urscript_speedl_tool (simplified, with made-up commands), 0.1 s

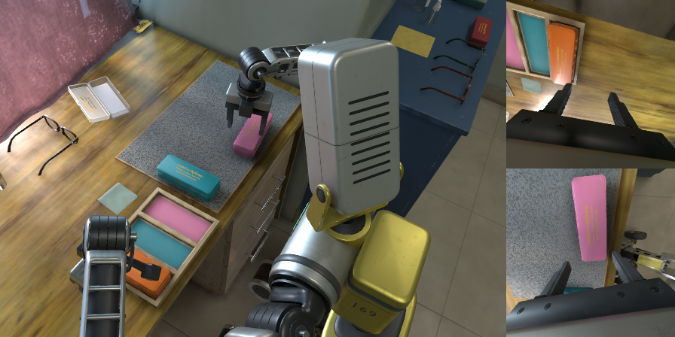R 65 859 822, 0 100 0, 97 0 -23, 76. L -209 806 360, -23 96 13, -49 0 -87, 67. Base. Camera 961, 8 78 62, 100 -10 0

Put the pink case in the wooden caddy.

right: speedl(in_tool([0.072, 0.023, 0.036, -0.02, 0.02, 0.38]), a=5)
right: rq_move(78)
left: speedl(in_tool([0.014, 0.058, -0.047, 0.00, 0.00, 0.00]), a=5)
left: rq_move(99)
set_base([0.000, 0.000, 0.00])
